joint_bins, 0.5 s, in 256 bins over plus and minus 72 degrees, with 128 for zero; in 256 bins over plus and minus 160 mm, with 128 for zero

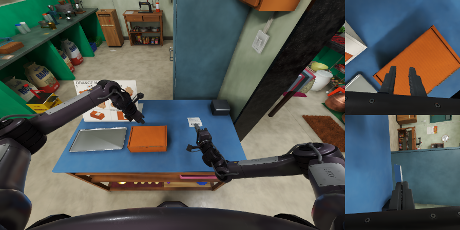R joints 53 42 -121 95 64 -35 -30, 551 -140 963, 96 19 -21, 20 4 98, 0. L joints 67 42 -76 80 -69 -14 78, 582 185 979, 20 -19 -96, -69 -73 0, 23. Torso joints 861. Base. Head 0 50. Camera 133 0 1568, 64 0 -77, 0 -100 0

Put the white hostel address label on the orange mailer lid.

117 99 135 121 142 115 104 1 123 135 126 125 135 131 118 54 127 128 128 128 128 128
